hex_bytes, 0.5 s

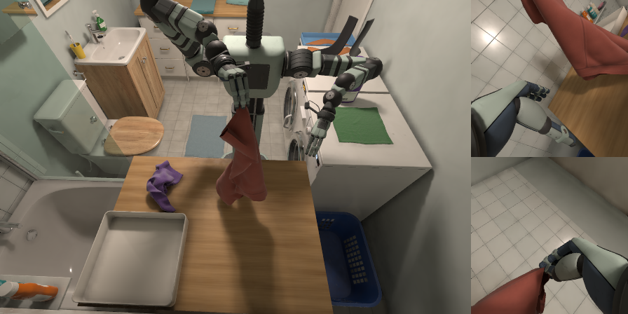R 25 388 452, 26 63 -73, 23 -78 -58, 0, tips 6 39 102, 17 38 104, 2 47 108, -11 38 103. L 303 703 557, -13 96 -26, 40 29 87, 81, tips 13 10 103, 18 -89 104, 3 -89 105, -11 -90 102. Base. Camera 1821, 0 81 58, 100 0 0

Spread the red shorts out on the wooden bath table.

7FF8B8775800800800FFF8008008008008008008008008008008008008A87C78827A4A43678000800800800800800800800800800800800800800800800
